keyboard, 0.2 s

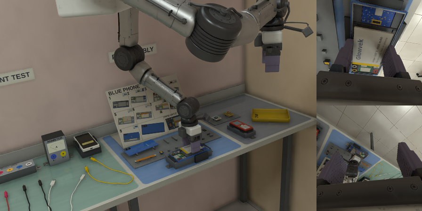R 320 279 983, 0 100 0, -21 0 -98, 94. L 74 665 1205, 0 100 0, 47 0 -88, 54. Camera 721, -3 36 93, 100 10 0

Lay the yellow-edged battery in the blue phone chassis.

L> d1 f5 s3 x6
